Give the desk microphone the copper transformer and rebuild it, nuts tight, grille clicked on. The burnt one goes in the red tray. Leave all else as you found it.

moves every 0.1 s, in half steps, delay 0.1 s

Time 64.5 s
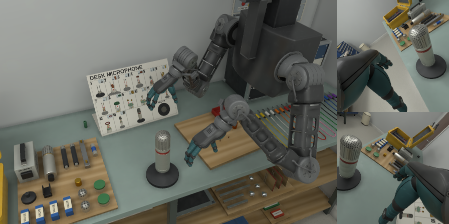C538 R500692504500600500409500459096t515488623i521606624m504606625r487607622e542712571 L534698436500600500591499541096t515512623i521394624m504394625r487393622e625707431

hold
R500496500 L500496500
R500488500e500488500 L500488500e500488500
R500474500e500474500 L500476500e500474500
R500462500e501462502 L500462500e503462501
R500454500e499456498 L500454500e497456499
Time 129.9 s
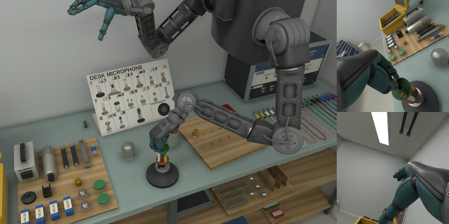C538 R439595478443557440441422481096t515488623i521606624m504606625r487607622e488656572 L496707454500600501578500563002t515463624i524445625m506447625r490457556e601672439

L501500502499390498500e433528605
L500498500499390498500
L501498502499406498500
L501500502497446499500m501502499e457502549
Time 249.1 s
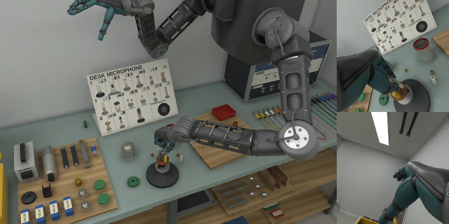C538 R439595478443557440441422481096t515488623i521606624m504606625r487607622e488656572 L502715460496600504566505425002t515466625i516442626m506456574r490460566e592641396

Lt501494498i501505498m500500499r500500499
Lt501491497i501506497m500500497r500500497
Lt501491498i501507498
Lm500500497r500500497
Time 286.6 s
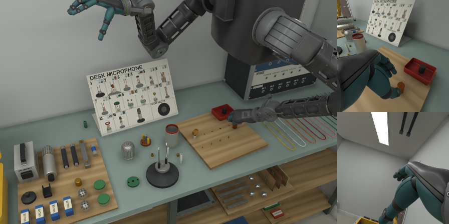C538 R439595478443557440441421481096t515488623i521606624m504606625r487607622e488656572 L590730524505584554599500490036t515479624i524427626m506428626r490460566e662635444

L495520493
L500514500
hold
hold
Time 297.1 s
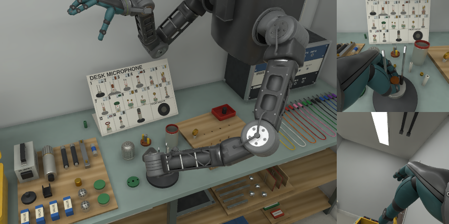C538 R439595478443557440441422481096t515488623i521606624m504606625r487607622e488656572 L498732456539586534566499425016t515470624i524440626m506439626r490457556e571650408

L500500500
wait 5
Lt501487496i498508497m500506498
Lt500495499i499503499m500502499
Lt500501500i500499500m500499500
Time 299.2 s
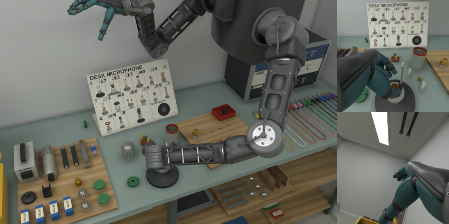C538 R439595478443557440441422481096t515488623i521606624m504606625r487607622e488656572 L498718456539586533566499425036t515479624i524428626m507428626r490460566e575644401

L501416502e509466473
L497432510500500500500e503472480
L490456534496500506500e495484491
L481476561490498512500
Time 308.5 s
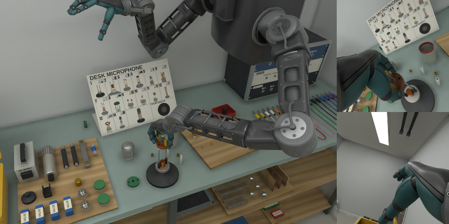C538 R439595478443557440441422481096t515488623i521606624m504606625r487607622e488656572 L499704457500600500566500425045t515485625i521425625m504425625r488432622e585630390

L500506500
L500508500
L500510500
L500510500
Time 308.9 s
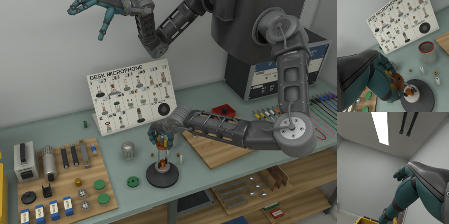C538 R439595478443557440441422481096t515488623i521606624m504606625r487607622e488656572 L499705457500600500566500425046t515485625i522426625m504424626r488432622e585630391

L500510500
L500510500
L500508500
L500508500
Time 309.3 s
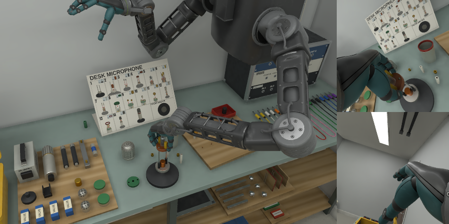C538 R439595478443557440441422481096t515488623i521606624m504606625r487607622e488656572 L499707457500600500566500425046t515485625i522426625m504424626r488432622e585631391

L500508500
hold
hold
hold
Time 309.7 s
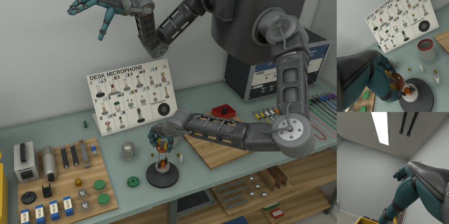C538 R439595478443557440441422481096t515488623i521606624m504606625r487607622e488656572 L499708457500600500566500425046t515486625i522426625m504424626r488432622e585632391

L500512500
L500526500
L500538500
L500544500
L500548500
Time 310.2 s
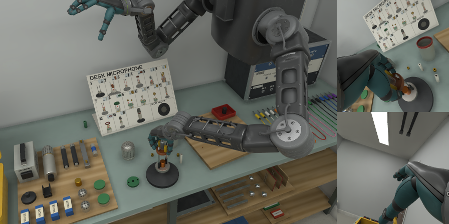C538 R439595478443557440441422481096t515488623i521606624m504606625r487607622e488656572 L499714457500600500566500425046t515486625i522426625m504424626r488432622e584634393

L498548501t502484498i499509499m500506498
L498542501
L500536500
L500524500
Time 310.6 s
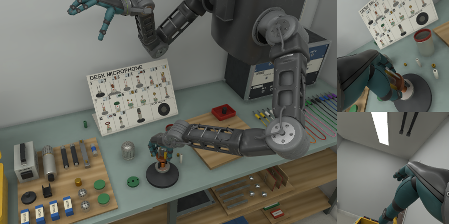C538 R439595478443557440441422481096t515488623i521606624m504606625r487607622e488656572 L499722458500600500566500425046t515486625i521426626m504425625r488432622e583637395

L500514500
hold
hold
hold
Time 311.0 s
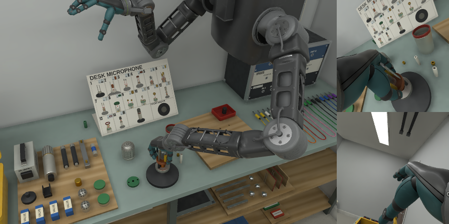C538 R439595478443557440441422481096t515488623i521606624m504606625r487607622e488656572 L499726457500600500566500425046t516486625i521425626m504424625r488432622e583639396

L500500500t500492499i500505499m500503499
Lt501500500i500501500m500501500
Lt500502500i500498500m500498500r500498500
Lt500504500i500496500m500496500r500495500
Lt500509500i500487500m500489500r500483500
Lt499509500i500487500m500488500r500482500
Lt499505500i500491500m500492500
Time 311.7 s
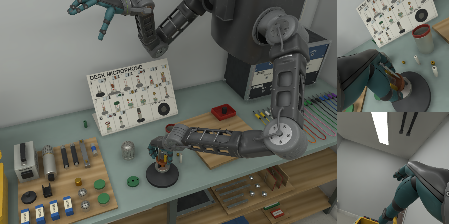C538 R439595478443557440441422481096t515488623i521606624m504606625r487607622e488656572 L499726457500600500566500425056t516491625i521420626m504420625r488425622e583639396

hold
L500492500t500499500
L500480500i500501500
L500460500
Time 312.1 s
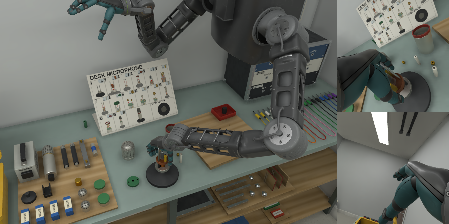C538 R439595478443557440441422481096t515488623i521606624m504606625r487607622e488656572 L499725458500600500566500425069t515496625i521411626m504412625r488412622e583639396

L500442500
L500424500
L501416497
L501418497
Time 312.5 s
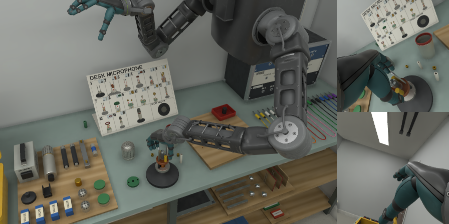C538 R439595478443557440441422481096t515488623i521606624m504606625r487607622e488656572 L499714458500600500566500425068t515495625i521412626m504412625r488412622e584635393

L500430500
L501452502
L500476500
hold
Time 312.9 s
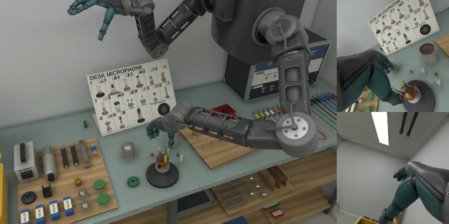C538 R439595478443557440441422481096t515488623i521606624m504606625r487607622e488656572 L499700458499600500567500425068t515495625i521412626m504412625r488412622e586629390

hold
hold
Li500499500m500501500
Lt500504500i498494500m500513496r500506499
Lt500510500i496488500m501534480r500528490
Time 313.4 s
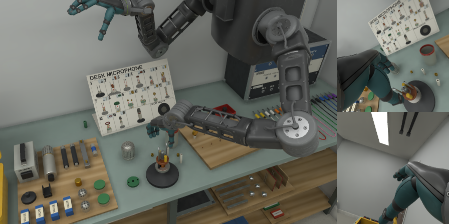C538 R439595478443557440441422481096t515488623i521606624m504606625r487607622e488656572 L499699457500600500566500425068t515495625i521411626m504413625r488412622e586629390

Lt500515499i495485498m502540462r501546466
Lt500513498i496489497m502529459r502539452
Lr502519460
Lr501504480
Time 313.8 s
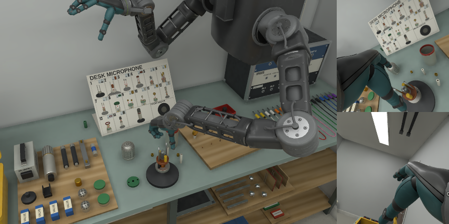C538 R439595478443557440441422481096t515488623i521606624m504606625r487607622e488656572 L499699457500600500566500425069t515511623i516398625m506456581r490460576e586629390

Lm500501494r501501493
Lm500500495r500499495
Lr500499496
Lt500494501i500503500
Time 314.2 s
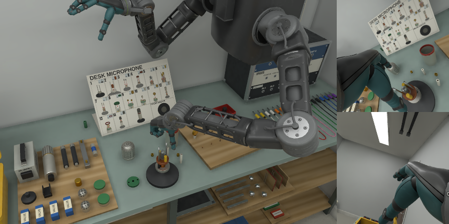C538 R439595478443557440441422481096t515488623i521606624m504606625r487607622e488656572 L499699457500600500566500425070t515512623i516398625m506457575r490460567e586629390

L501494504t500483501i500512500
L500488506500498500500t500484501e497492497
L501484508500496500500t500487500
L502484510500496500500t500487500i500509499
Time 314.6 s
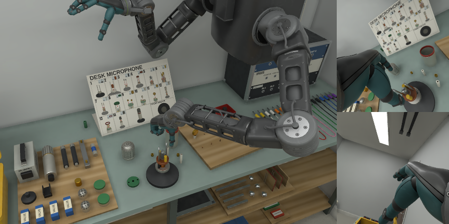C538 R439595478443557440441422481096t515488623i521606624m504606625r487607622e488656572 L499698458500600500567500426048t515497624i516410626m506457574r490460566e586629390

L503488520502494499500t499486500i499513500
L505494530502492499500t500487500i500513500
L505502536501490502500t500490500i500512500
L506508538501490502500t500492500i500512500
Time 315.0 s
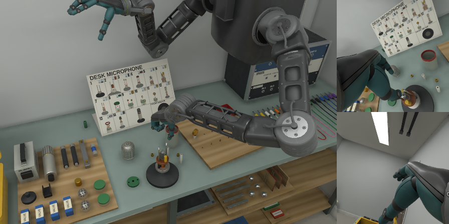C538 R439595478443557440441422481096t515488623i521606624m504606625r487607622e488656572 L500696464499600501571501430025t515480624i515425625m506457574r490460566e585630391

L509518539501488502500t500492500i500511500
L508526542501488502500t500492500i500504500
L508534542501488502500t500497500i500504500
L506538538502486499500t500497500i500503500
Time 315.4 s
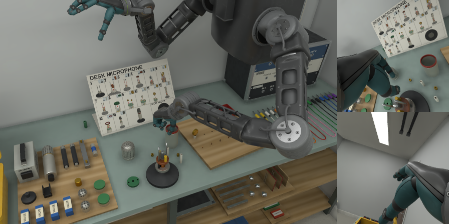C538 R439595478443557440441422481096t515488623i521606624m504606625r487607622e488656572 L501700471498600501576502435012t515472624i515434625m506457574r490460566e585634393

L507542534502486499500t500498499i500504499
L505546530501486502500t500498500i500502500
L504548526501486502500t500497499i500504499
L503550520501486502500t501492498i501508498m500500497r500500497
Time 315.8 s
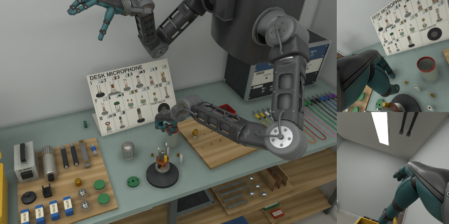C538 R439595478443557440441422481096t515488623i521606624m504606625r487607622e488656572 L502709478498600502582503443008t515470624i516437625m506457574r490460566e585643398

L502550516501488502500t500499500i500501500m500499500r500500499
L503552514501488502500t500496499i500503499m500500499r500500499
L502550510501488502500t499504502i499495502m500500502r500500502
L501548508501488502500i499496501
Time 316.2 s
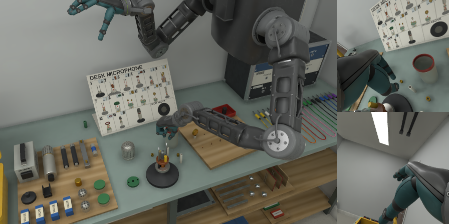C538 R439595478443557440441422481096t515488623i521606624m504606625r487607622e488656572 L503719481497600502587503450002t515466623i516441624m506456573r490460565e587650404

L500544504501490502500t500504501
L500540504501492502500e505518518
L500532500
L500522500
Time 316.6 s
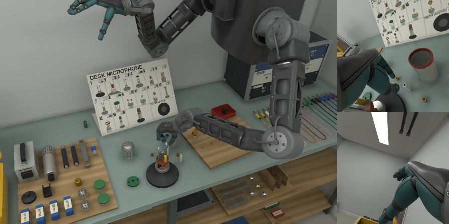C538 R439595478443557440441422481096t515488623i521606624m504606625r487607622e488656572 L503729482496600503590505456008t515470624i515437625m506456574r490460566e589655409

L500516500500498500500
L501512502
L500508500
hold
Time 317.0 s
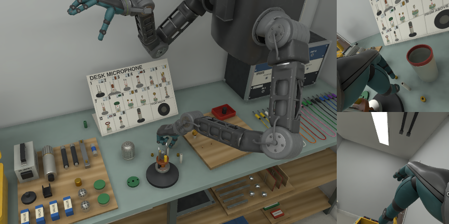C538 R439595478443557440441422481096t515488623i521606624m504606625r487607622e488656572 L503731483496600503590505457008t515470624i515437625m506456574r490460566e589656410

hold
hold
L504508505
L505518509499500503500
L507532512
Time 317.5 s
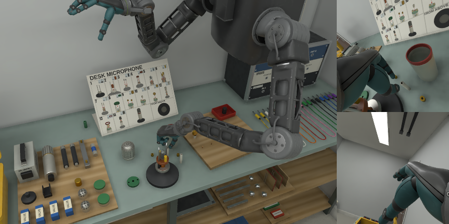C538 R439595478443557440441422481096t515488623i521606624m504606625r487607622e488656572 L504733483496600502590505457008t515470624i515437625m506456574r490460566e589657411

L506540510
L504536505
L501526502
hold
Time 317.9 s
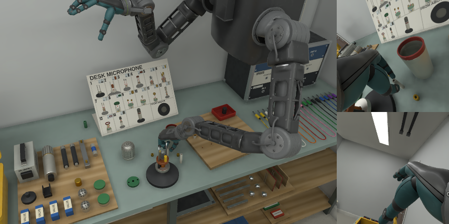C538 R439595478443557440441422481096t515488623i521606624m504606625r487607622e488656572 L505740484495600502590505457008t515470624i515437625m506456574r490460566e590660414

L500504500
hold
hold
hold
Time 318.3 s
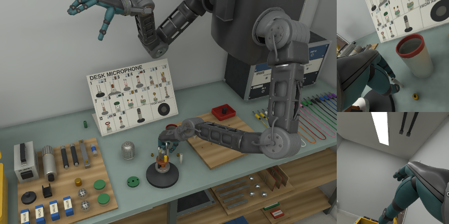C538 R439595478443557440441422481096t515488623i521606624m504606625r487607622e488656572 L505741484495600502590505457008t515470624i515437625m506456574r490460566e590660414

Lt500495500i501505500
hold
Lt500495500i501505500
Lt500496500i500505500
Lt500499500i500501500
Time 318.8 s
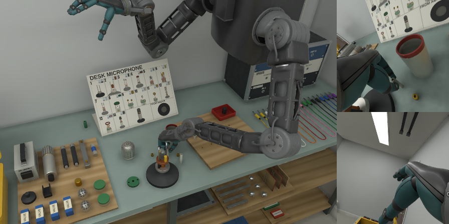C538 R439595478443557440441422481096t515488623i521606624m504606625r487607622e488656572 L505741484495600502590505457002t515466624i516441626m506457574r490460566e590660414

Lt500496498i500505498m500500499r500500499
Lt500493497i501507497m500500497r500500497
Lt501493498
Lt501492498i501507498m500500497r500500497
Lt501495499i501504499m500500497r500500497
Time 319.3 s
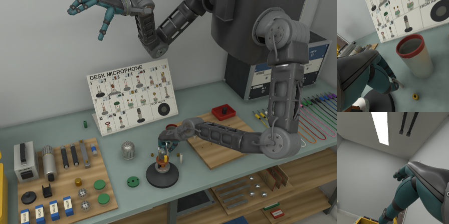C538 R439595478443557440441422481096t515488623i521606624m504606625r487607622e488656572 L505741484495600502590505457000t515465624i516443625m506456572r490460563e590660414

Lm500500497
Lm500500497r500499498
hold
L500498500i500504499
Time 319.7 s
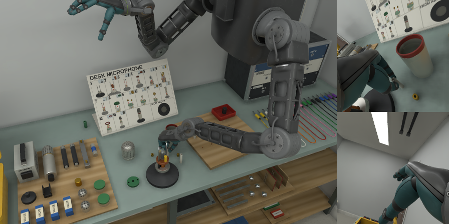C538 R439595478443557440441422481096t515488623i521606624m504606625r487607622e488656572 L505741484495600502590505457000t515465624i516443625m506456569r490459561e590660414

L500486500
L499468498500502500500
L500442494500506500500
L499420487500512500500
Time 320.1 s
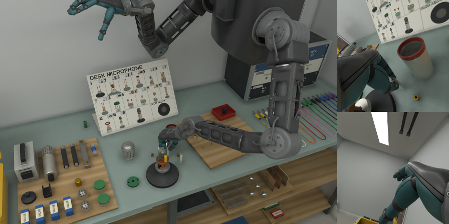C538 R439595478443557440441422481096t515488623i521606624m504606625r487607622e488656572 L505738484495600502590505456000t515464624i516443626m506456568r490459560e590659413

L498406479500518500500
L498400473499520498500e478434438
L496400467499522498500
L496400463499522498500i501506498
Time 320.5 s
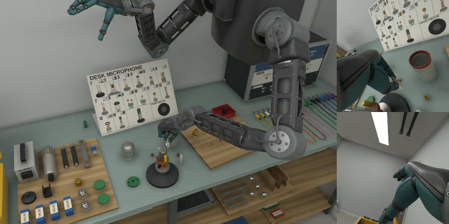C538 R439595478443557440441421481096t515488623i521606624m504606625r487607622e488656572 L504720481495600502585505447000t515464624i516443626m506456568r490459560e588649403

L497402458500522500500t500494499i501507498m500500499r500500499
L495404455500522500500
L493408449502520499500t501493498i501507498m500500498r500499498
L493416447501520497500t501492498
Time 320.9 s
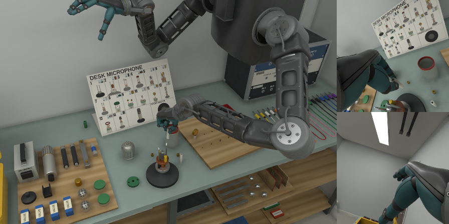C538 R439595478443557440441421481096t515488623i521606624m504606625r487607622e488656572 L503697471495600503574505433000t515465625i516443626m506456567r490459559e587631391

L496436450499516498500m500499498
L496464456500514500500t501493498r500500499
L497502469502510499500t501494498i501506498
L495528481502506499500t501496499i501504499m500501501r500500501
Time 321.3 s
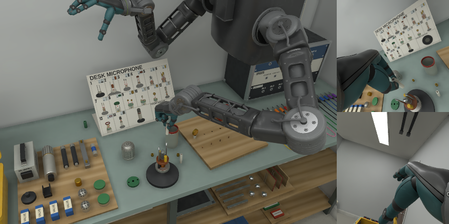C538 R439595478443557440441421481096t515488623i521606624m504606625r487607622e488656572 L502686462496600503567505426000t515464624i516443626m506455565r490458558e589623387

L497536493m500501502
L499528498r500501502
L502516499m500500502
hold
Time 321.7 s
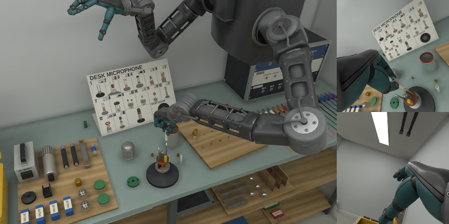C538 R439595478443557440441422481096t515488623i521606624m504606625r487607622e488656572 L501692460496600504565506425000t515465625i516443626m506456567r490458559e589624388

hold
hold
L500488504
L501480515
L504486539500494500500
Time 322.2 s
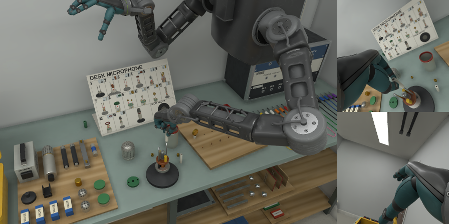C538 R439595478443557440441422481096t515488623i521606624m504606625r487607622e488656572 L502691460496600504566506425000t515465625i516443626m506456568r490459560e589624388

L510506565500486500500
L512538581501480502500
L510568577501476502500
L507592564503474501500
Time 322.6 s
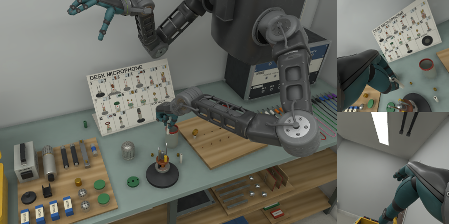C538 R439595478443557440441422481096t515488623i521606624m504606625r487607622e488656572 L504695473496600504573506432000t515465625i516443626m506456568r490459560e585634393

L506602549503474503500
L504610533501474504500i501505498e515572550
L502614523501476502500t501493498i501507498m500500499
L501610513501478502500i501508498
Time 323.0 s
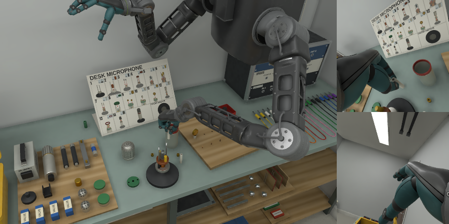C538 R439595478443557440441422481096t515488623i521606624m504606625r487607622e488656572 L505713482494600505583507444000t515465625i516443626m506456568r490459560e587646400

L500600506501480504500t501492498m500500498r500499499
L501576502501486502500i501508497m500500498r500499498
L500548500
L497522499499498503500
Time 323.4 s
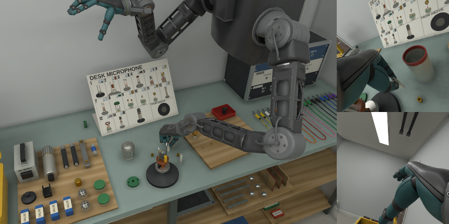C538 R439595478443557440441422481096t515488623i521606624m504606625r487607622e488656572 L505733484493600505589508455000t515464625i516444626m506456566r490458559e591657410

Lt501494498i500505498
Li500504499m500500501r500500501
Lr500501502
Lt501495499m500500502
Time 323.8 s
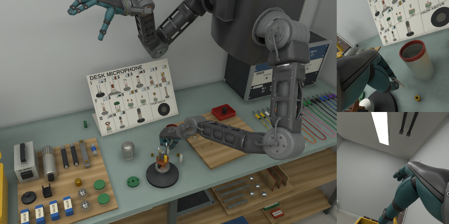C538 R439595478443557440441422481096t515488623i521606624m504606625r487607622e488656572 L505736484492600504589509456000t515464624i516444625m506456566r490458558e591658412

L500502500
L500506500
L500508500
L500508500
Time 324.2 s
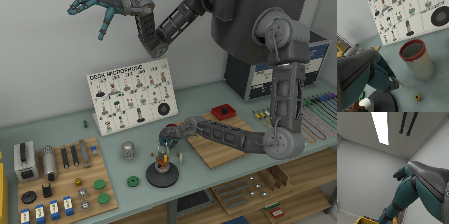C538 R439595478443557440441422481096t515488623i521606624m504606625r487607622e488656572 L505737484492600504589509456000t516464625i516443626m506456567r490459560e591658412

L500508500
L500510500
L500508500
L500506500
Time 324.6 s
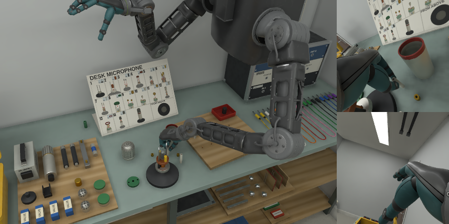C538 R439595478443557440441422481096t515488623i521606624m504606625r487607622e488656572 L505739484492600504589509456000t516464625i516443626m506456567r490459560e591659413

L500504500
L500506500
L500506500
L500508500
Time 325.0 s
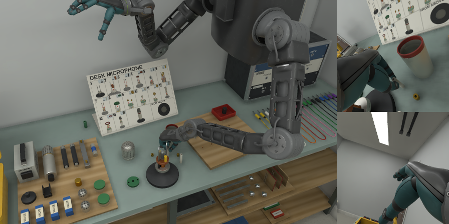C538 R439595478443557440441422481096t515488623i521606624m504606625r487607622e488656572 L505740484492600504589509456000t516464625i516443626m506456567r490459560e591659413

L500510500
L500512500t499495498r500500501
L500498500
hold
